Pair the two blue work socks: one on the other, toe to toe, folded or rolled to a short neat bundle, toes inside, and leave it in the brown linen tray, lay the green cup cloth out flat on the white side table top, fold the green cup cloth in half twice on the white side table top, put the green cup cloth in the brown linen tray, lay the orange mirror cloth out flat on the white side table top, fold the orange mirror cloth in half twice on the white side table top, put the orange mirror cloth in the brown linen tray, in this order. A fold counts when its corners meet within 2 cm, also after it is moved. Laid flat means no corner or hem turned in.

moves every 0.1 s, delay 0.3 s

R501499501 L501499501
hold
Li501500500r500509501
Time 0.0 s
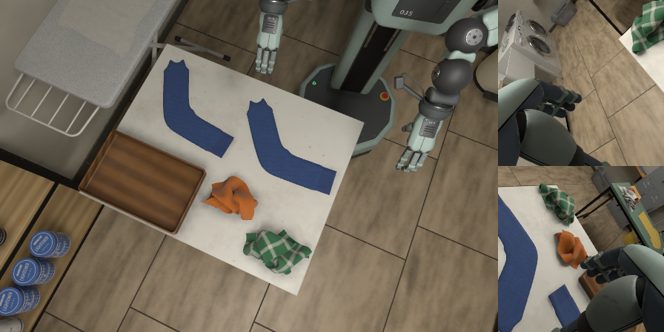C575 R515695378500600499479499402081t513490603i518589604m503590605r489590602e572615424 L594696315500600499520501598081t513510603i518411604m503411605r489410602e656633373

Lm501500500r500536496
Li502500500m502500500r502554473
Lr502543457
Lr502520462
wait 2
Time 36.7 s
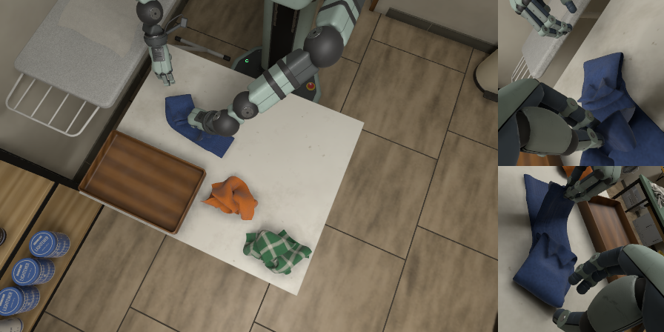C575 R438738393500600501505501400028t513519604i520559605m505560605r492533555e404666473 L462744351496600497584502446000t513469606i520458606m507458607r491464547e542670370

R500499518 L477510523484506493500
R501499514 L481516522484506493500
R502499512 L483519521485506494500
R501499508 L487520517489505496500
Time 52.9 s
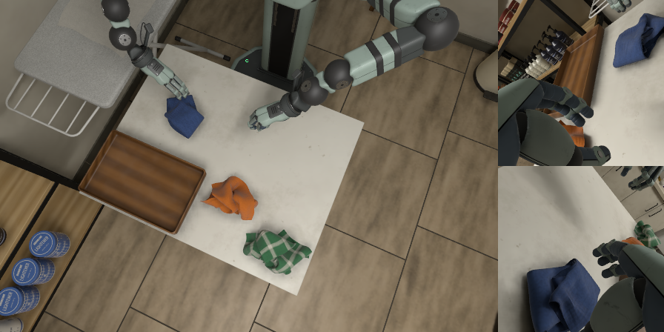C575 R438741382500600500583500444081t512469590i517609590m503609592r490604592e407666458 L510731344484599496595517526032t512483605i520439606m506438606r491466555e604663373

R504505492500483500500
R505506491500481500500
R506506491500481500500
R506506491500481500500
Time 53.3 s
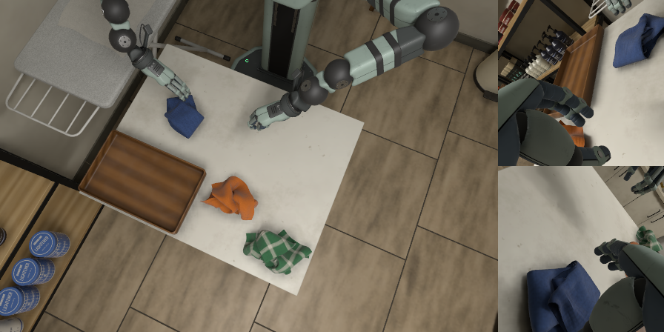C575 R438741380500600499588500452081t513469589i517610590m503610591r489610588e409666452 L510731344484599496595517526032t512483605i520439606m506438606r491466555e604663373

R506506491500481500500
R505506491500482500500
R505506491500482500500
R505506491500481500500
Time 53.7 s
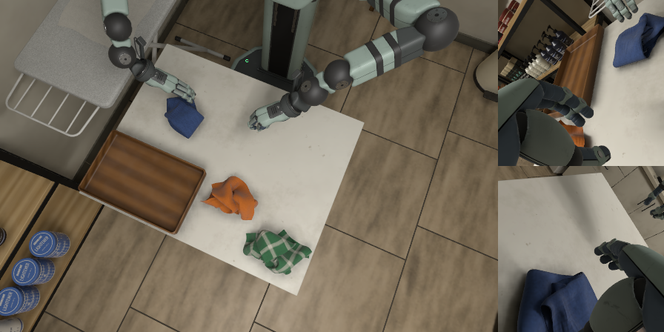C575 R441744376500600500598500479081t512469589i517610590m503610591r489611588e416665440 L510731344484599496595517526032t512483605i520439606m506438606r491466555e604663373

R505506491500481500500
R505507491500481500500
R505509492500482500500
R505512492499482500500
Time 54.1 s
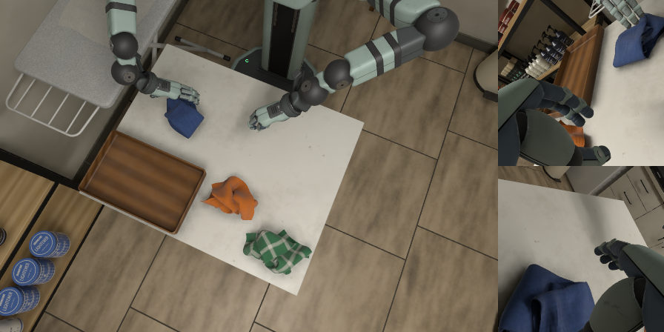C575 R443747372500600500600500506081t512469589i517610590m503610591r489611588e425667429 L510731344484599496595517526032t512483605i520439606m506438606r491466555e604663373

R504515493499484500500
R503519496500489500500
R502521498500493500500
R500522500
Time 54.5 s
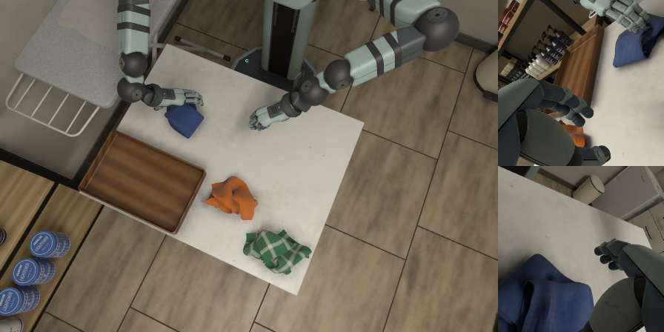C575 R445752368500600500595500532081t512469589i517610590m503610591r489611588e435672419 L510731344484599496595517526032t512483605i520439606m506438606r491466555e604663373

R500521502
R500520502
R500514502
R500507502
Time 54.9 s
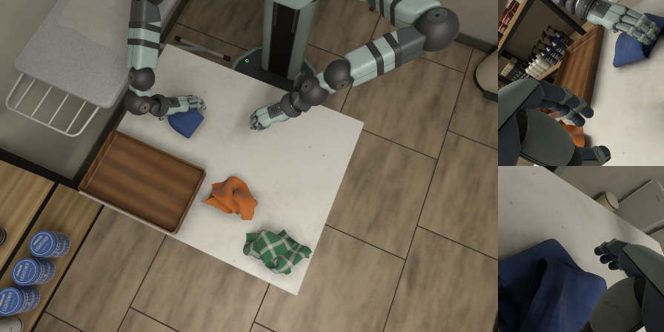C575 R445761366500600500591500541081t512469589i517610590m503610591r489611588e438680416 L510731344484599496595517526032t512483605i520439606m506438606r491466555e604663373

hold
hold
hold
hold
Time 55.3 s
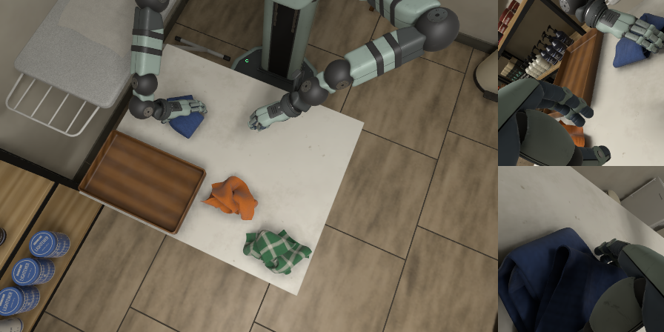C575 R445766366500600500591500540081t512469589i517610590m503610591r489611588e438683415 L510731344484599496595517526032t512483605i520439606m506438606r491466555e604663373

hold
R499499502
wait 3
R500498502t500503503i500496503m500496503r500497503
Rt500507506i500493506m500493506r500493506
R500497502t500510508i500490508m500490508r500490508
R500496502t500510507i500489508m500489508r500489508
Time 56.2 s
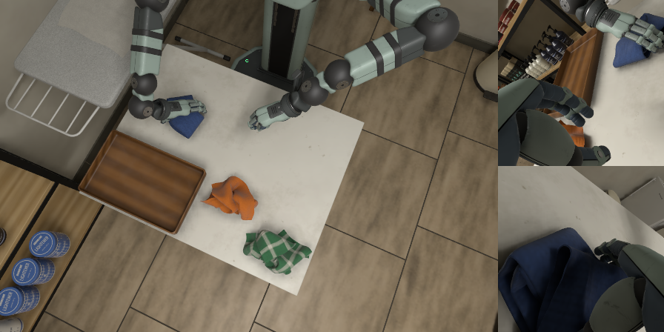C575 R445766366500600500591500540081t512469589i517610590m503610591r489611588e438683416 L510731344484599496595517526032t512483605i520439606m506438606r491466555e604663373

R500495501i500489507m500489507r500489507
R500495501t500504503i500489507m500489506r500489506
Rt500504502i500489505m500488504r500489504
R500498502t500505503i500489503m500488502r500489502
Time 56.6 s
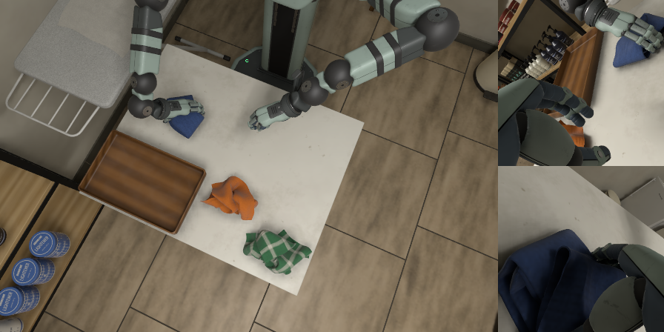C575 R445764366500600500591500540081t512479597i517598599m503599600r490599597e438682416 L510731344484599496595517526032t512483605i520439606m506438606r491466555e604663373

R500498502t500507504i500490502m500488501r500490501
Rt500507503i500492500m500490500r500490500
Rt500508503i500494500m500490500r500494500
Rt500510502i500495500m500495500r500495500
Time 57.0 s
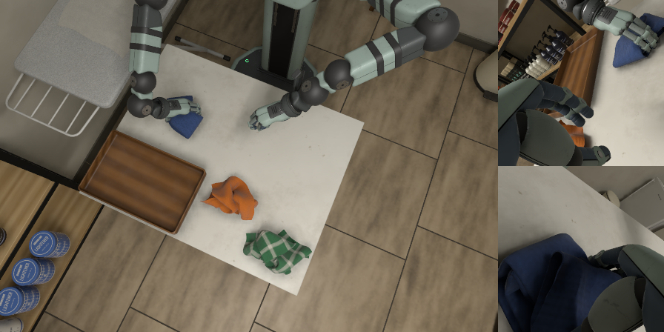C575 R445763366500600500591500540081t512485601i517584605m503586605r490585602e438681416 L510731344484599496595517526032t512483605i520439606m506438606r491466555e604663373

Rt500512501i500494500m500495500r500495500
R500499502t500512500
Rt500505500i500499500m500499500r500496500
Rt500505501i500495500m500496500r500494500
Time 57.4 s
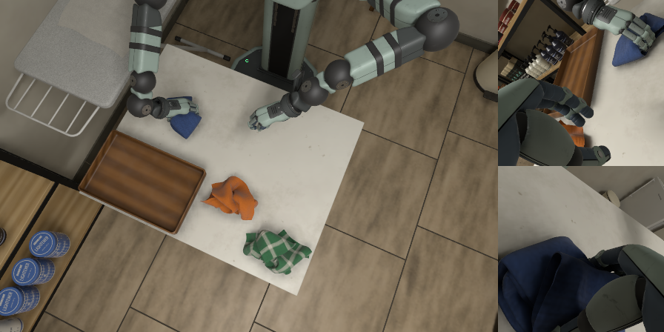C575 R445763366500600500591500540069t512494604i517576605m503576605r490577602e438681416 L510731344484599496595517526032t512483605i520439606m506438606r491466555e604663373

Rt501509501i500491500m500494500r500491500
Rt501511501i500491500m500494500
Rt501510500i500494500m500495500
Ri500496500m500496500r500496500
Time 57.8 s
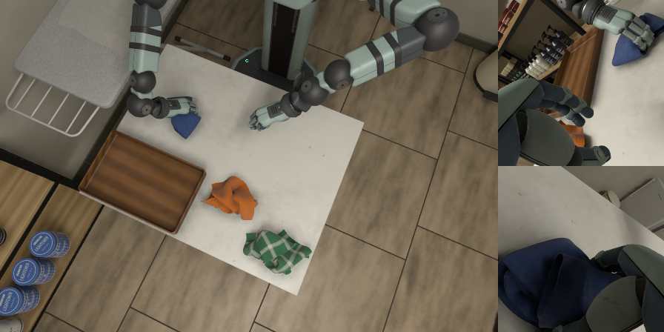C575 R445763366500600500591500540057t512502605i517571605m503572605r490571602e438681416 L510731344484599496595517526032t512483605i520439606m506438606r491466555e604663373

Rt500503499m500496500r500495500
Ri500496500m500495500r500493500
Ri500496500m500495500r500493500
Rr500494500
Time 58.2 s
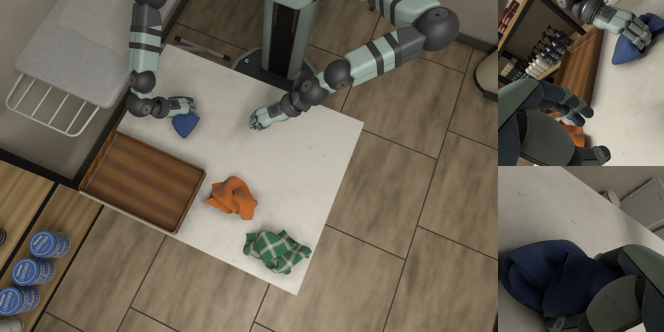C575 R445763366500600500591500540040t513512605i517563605m504566605r490564602e438681416 L510731344484599496595517526032t512483605i520439606m506438606r491466555e604663373

Rm500497500r500495500
Ri501498500r500496500
Rm500498500
Rt499501500r500498500
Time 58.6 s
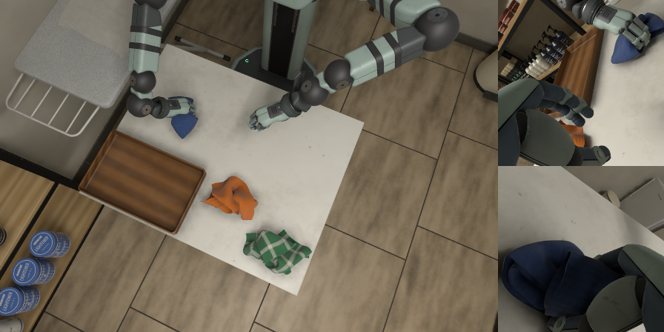C575 R445763366500600500591500540035t513512604i517559605m504560605r490557602e438681416 L510731344484599496595517526032t512483605i520439606m506438606r491466555e604663373

Ri500499500r500498500
Rt499502500m500499500
Rt500502500r500498500
Ri500499500m500499500
hold
Rm500499500
Rt500502500i500499500r500498500
hold
Ri500499500m500499500
Rt500502500i500499500
R500496501 L502499501500499499500
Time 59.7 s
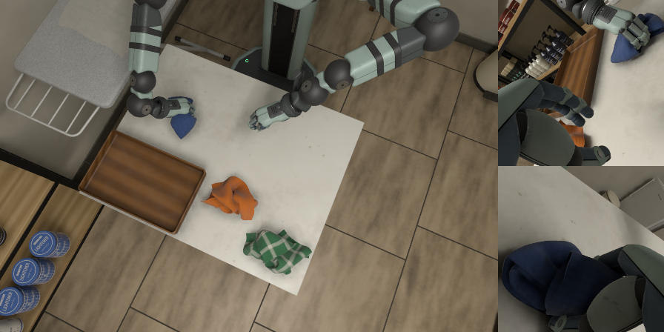C575 R445763366500600500591500540031t513513605i518557605m504557605r490551603e438681416 L510731344484599496595517526032t512483605i520439606m506438606r491466555e604663373

R500486501i500499500m500499500 L509499498500496498500
R498474501500501500500t500502500i500498500r500499500 L518499495501492497500
R492462501500505500500r500498500 L528499492502489495500
R484458501500510500500t500502500m500499500 L532499491502488494500
R474466501500515500500t500502500i500499500 L527499492502489494500
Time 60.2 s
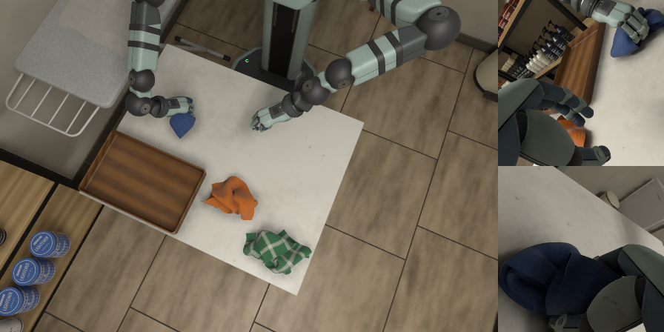C575 R444758366500600500592500540029t513514605i518556605m504555605r490551603e437677417 L514731343486599496594514532032t512483605i520439606m506438606r491466555e606663375

R468479500500517500500i500499500m500499500 L518499494502492496500
R465489499500519500500t500503500i500498500m500499500r500498499 L512500495501494497500
R465493499500519500500m500499500 L510500497501495498500
R467494500500519500500m500499500 L510499498501496498500
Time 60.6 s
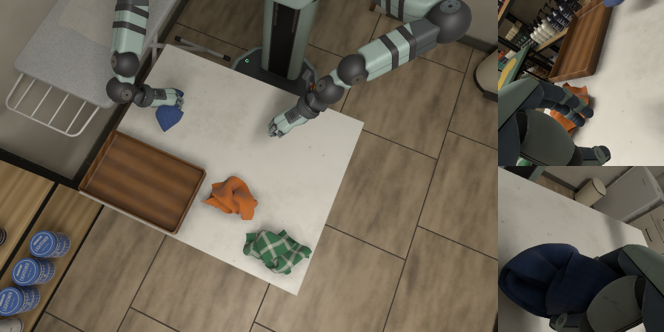C575 R435744366500600500598500522027t513515605i518555606m504555605r490550603e431670422 L525731339494600497589507546032t512483605i520439606m506438606r491466555e611662378

R467494501500519500500t500503500i500498500m500498500r500498500 L510499498501496498500
R466494500500520500500 L510499498500496498500
R466494500500519501500r500498500 L509499498500496498500
R466494500500519501500t500503499i500498499m500498500r500498500e496514501 L509499497501496498500
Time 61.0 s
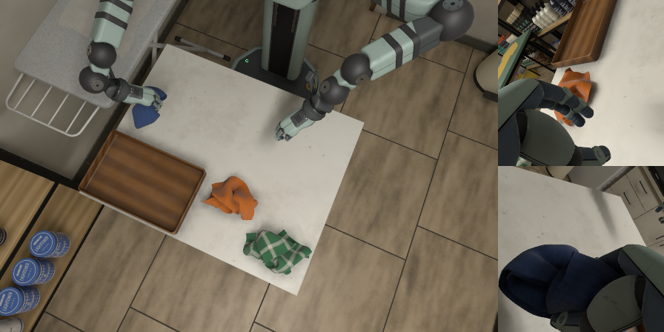C575 R421741365500600500600500494024t513517605i518553606m504553605r489548602e425672427 L530731338497600499585503552032t512483605i520439606m506438606r491466555e612661379

R468494500500518500500r500498500 L509499497501497498500
R473495500500516500500i500498500r500498500 L509500498501497499500
R478495500499513501500 L507499499501498499500
R489497501499507501500
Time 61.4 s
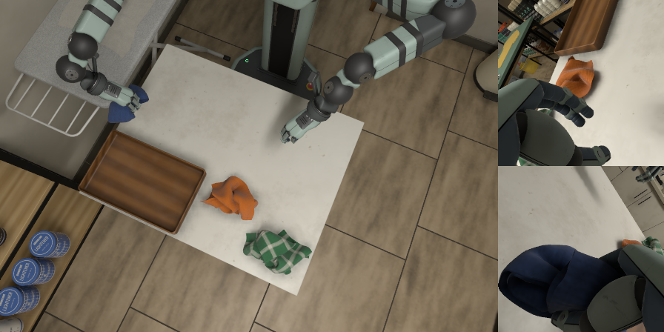C575 R406739365500600500594500467020t513519604i518551605m504551605r489547602e422677428 L533731336500600500583500556032t512483605i520439606m506438606r491466555e613661380

R497499502 L501499501
hold
R502499502500500500500
R502499502
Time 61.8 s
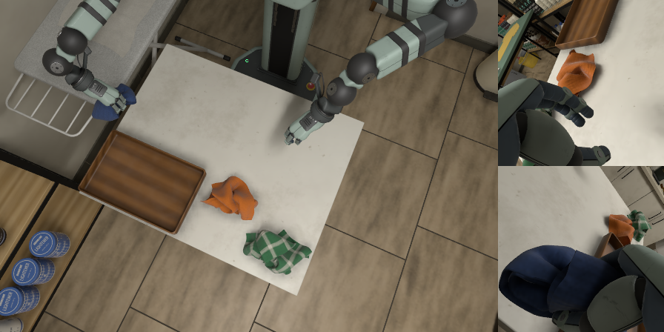C575 R400738364500600499590500456019t513519604i518551606m504551605r489546602e421679429 L535731336501600500582499558032t512483605i520439606m506438606r491466555e614661380

hold
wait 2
R502500502
L499499502
R502499502
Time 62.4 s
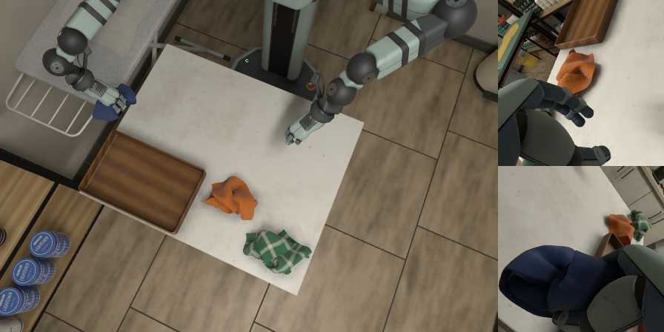C575 R400738364500600499590500456019t513519604i518551606m504551605r489546602e421679429 L535731336501600501582499558032t512483605i520439606m506438606r491466555e614661380

hold
L501499501500499500500
hold
hold
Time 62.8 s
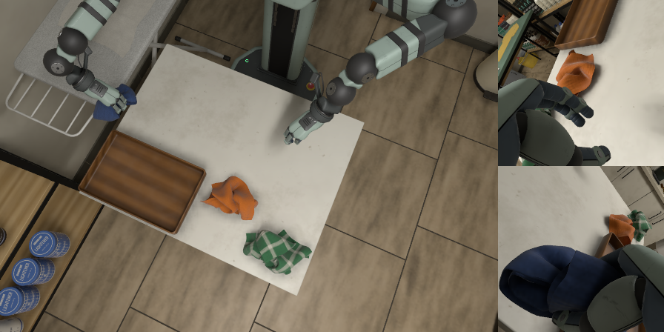C575 R400738364500600500590500456019t513519604i518551606m504551605r489546602e421679429 L535731336501600501582499558032t512483605i520439606m506438606r491466555e613661380

L500500501 B505501500
B514504500
B525508500
B535511500
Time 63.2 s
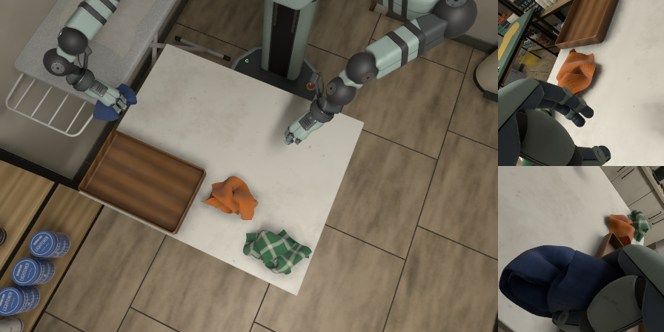C575 R400738364500600499590500456019t513519604i518551606m504551605r489546602e421679429 L535731336501600501581499558032t512483605i520439606m506438606r491466555e613661380

R501501497501500500500 B542513500
R501500499 B547514500
B549515500
B549515500
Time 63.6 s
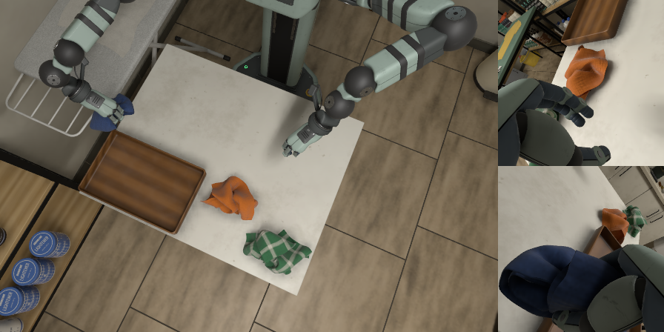C575 R399738350500600500590500456019t513519604i518551606m504551605r489546602e420680414 L533731321501600501581499558032t512483605i520439606m506438606r491466555e611661365

B546514499
B540512500
B533510500
B522506500
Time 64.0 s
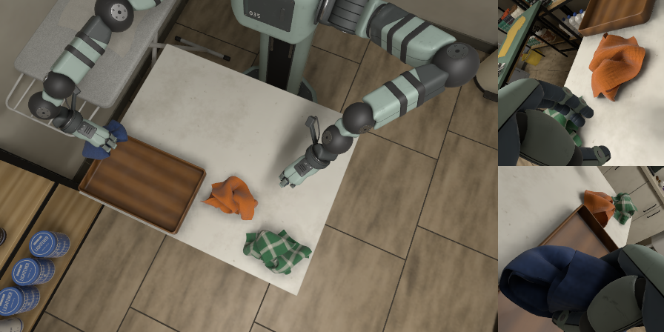C575 R396739329500600500590500456019t513519604i518551606m504551605r489546602e417679394 L530731300501600501581499558032t512483605i520439606m506438606r491466555e609661345

B511503500
hold
hold
hold
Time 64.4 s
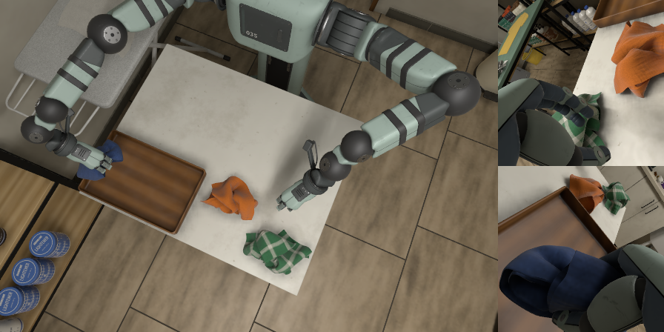C575 R394739317500600500590500456019t513519604i518551606m504551605r489546602e415678383 L529731289501600501581499558032t512483605i520439606m506438606r491466555e608661334

hold
hold
hold
hold
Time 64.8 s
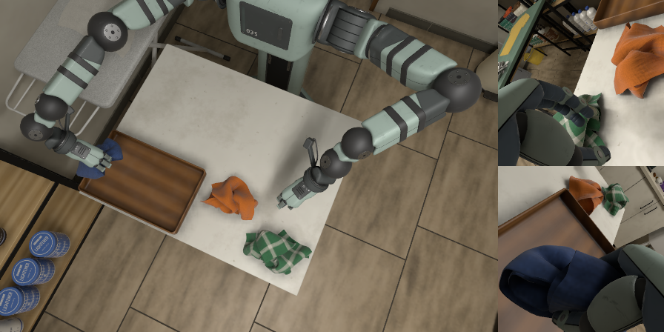C575 R394738319500600500590500456019t513519604i518551606m504551605r489546602e415679383 L529731290501600500581499558032t512483605i520439606m506438606r491466555e607661334

hold
hold
hold
hold
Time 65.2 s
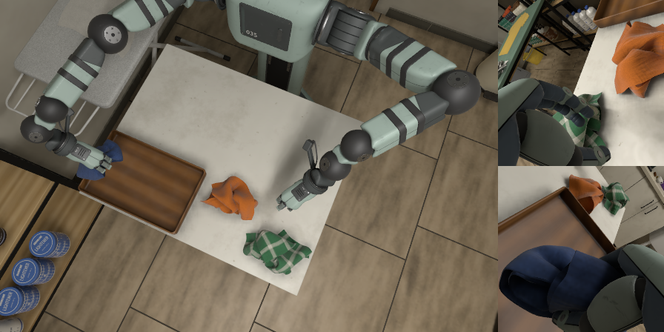C575 R394738318500600500590500456019t513519604i518551606m504551605r489546602e415679383 L529731290501600501581499558032t512483605i520439606m506438606r491466555e607661334

hold
hold
hold
hold
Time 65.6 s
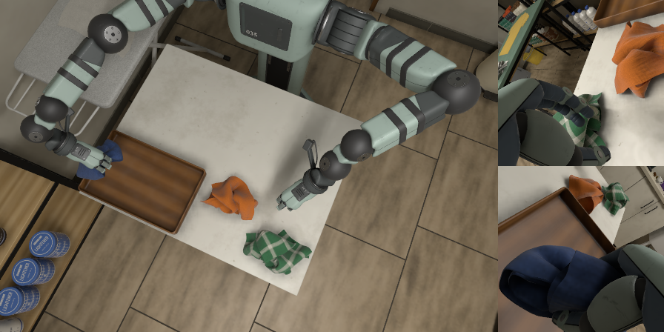C575 R394738318500600500590500456019t513519604i518551606m504551605r489546602e415679383 L529731290501600501581499558032t512483605i520439606m506438606r491466555e607661334

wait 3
R501509504498500502500
R501519506496500505500
R501526507494500506500
R501528507493500507500
R501526506495500505500
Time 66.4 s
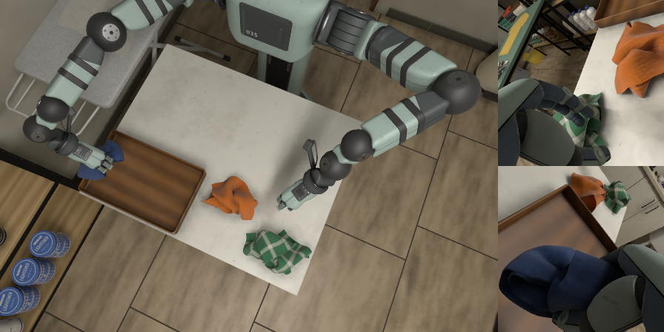C575 R394742319497600498590502456019t513519604i518551606m504551605r489546602e413678386 L529731290501600501581499558032t512483605i520439606m506438606r491466555e607661334

R501522504496500504500
R501520502497500503500
R501518501
R501517501499500502500
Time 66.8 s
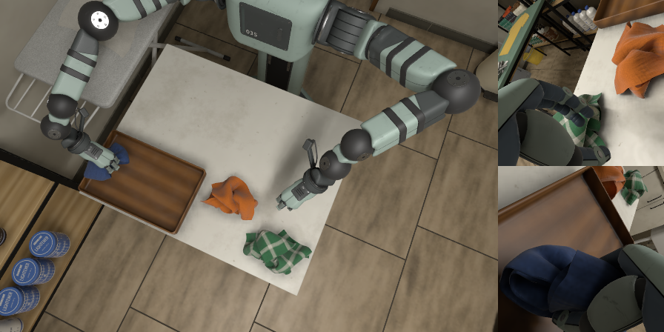C575 R394754321489599490589505456019t513519604i518551606m504551605r489546602e408679392 L529731290501600501581499558032t512483605i520439606m506438606r491466555e607661334

R501514502
R501508502499500501500
hold
hold
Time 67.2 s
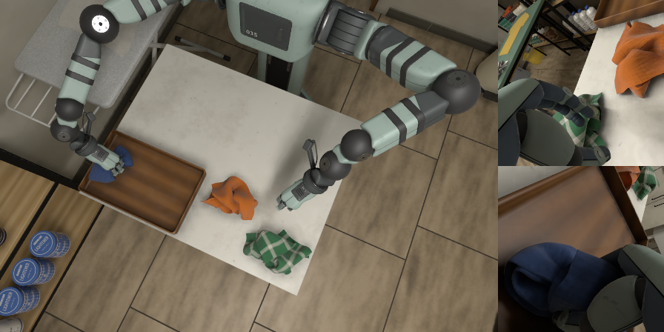C575 R394761320486598488589507456019t513519604i518551606m504551605r489546602e408682392 L529731290501600501581499558032t512483605i520439606m506438606r491466555e607661334

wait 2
R500502502t500501500i500502500m500501500r500501500
R501502501t499492502i500513502m499512502r499514502
Rt500481501i500527502m500522502r500527502
R502502501t500478500i500532501m500526501r500535499
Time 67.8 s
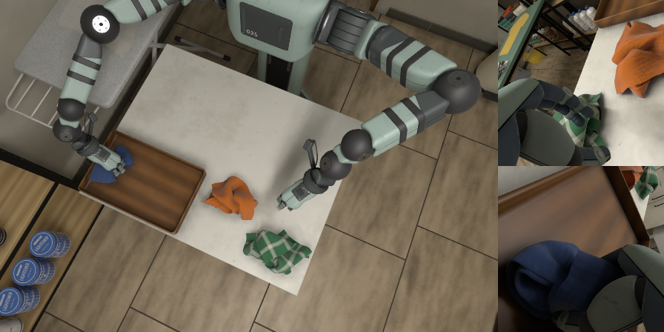C575 R394761320486598487589507456019t513519604i518550605m504551605r489546602e408683392 L529731290501600501581499558032t512483605i520439606m506438606r491466555e607661334

Rt500483498i500530498m500523498r501526498
R503505501t500491499i501526495m500514498
Ri501519494
R503503501i502513496
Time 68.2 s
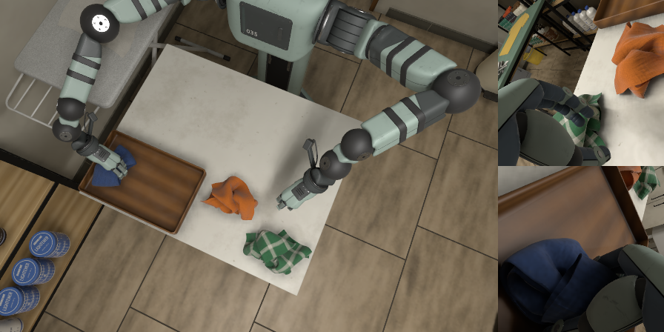C575 R395760320486598487589506455067t512497605i517576607m503578607r489580603e408682392 L529731290501600501581499558032t512483605i520439606m506438606r491466555e607661334

R503502501
Ri501502499
R502502501i500493502m500502500
R502502501t500503501i499494502m500499500r500498500
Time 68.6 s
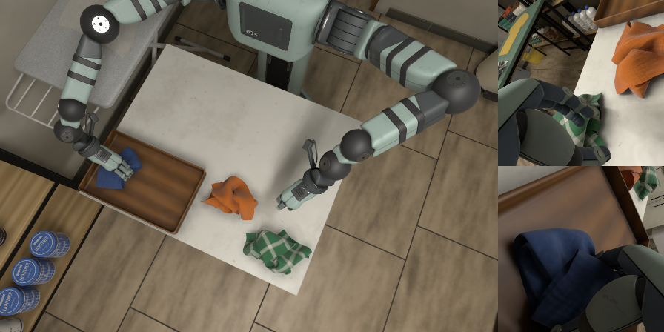C575 R395761320487598487589506455081t512494604i518595602m503583605r489585603e408683392 L529731290501600501581499558032t512483605i520439606m506438606r491466555e607661334

R502502501t500508502i499493503m500497501r500496500
Rt500512502i500493502m500496500
Ri500494502
R500502502i500495502
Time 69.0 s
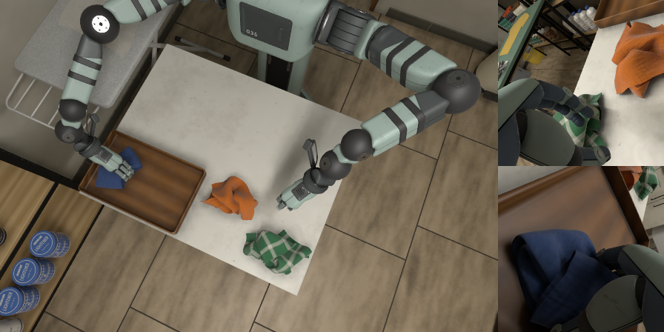C575 R396761319487598487589506455077t513496605i518590604m503582605r490583603e408683392 L529731290501600501581499558032t512483605i520439606m506438606r491466555e607661334

Rt500502499m500498500r500497500
Rt500498499
Rt500496499i500498501m500500501
Rm500499500r500498500
